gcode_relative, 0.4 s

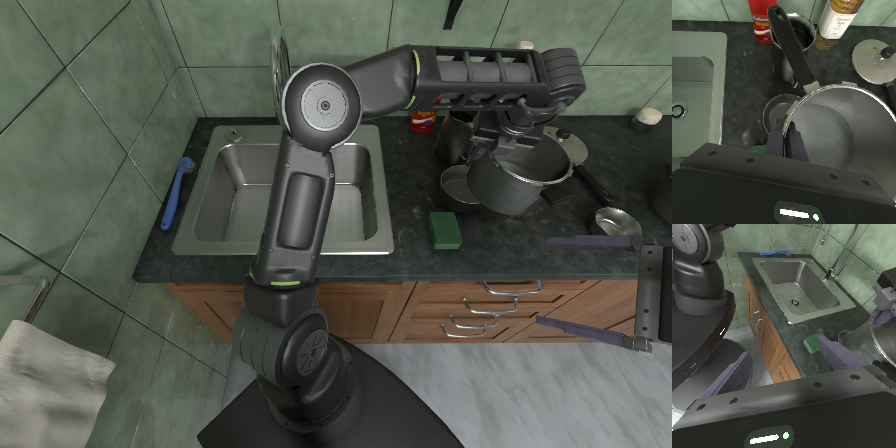R 399 -37 1074, -8 75 -66, 81 43 39, 110. L 632 195 1032, 37 25 -90, 51 -86 -3, 7. Camera 25 52 1504, 41 41 -81, 70 -71 0

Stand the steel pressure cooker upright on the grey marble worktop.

T1 G91 G1 X0.1 Y-0.4 Z0.0
T2 G91 G1 X75.9 Y-56.0 Z-2.8 A0.4 B0.3 C-11.3 S0.4
